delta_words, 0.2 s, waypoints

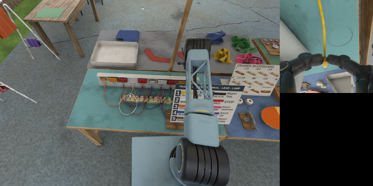R 489 980 863, 35 93 -11, 44 -6 90, 5, tips 0 -18 157, 30 106 171, 0 10 160, -30 108 171. Base. Head -2 57. Camera 1912, 0 83 55, 100 0 0

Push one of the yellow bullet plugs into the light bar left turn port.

R left 9 up 73 near 1 tipnear 2 ccw 2 tipleft 1 close 4t500507496i500494503m500488492r500500500 B500500500 E500500
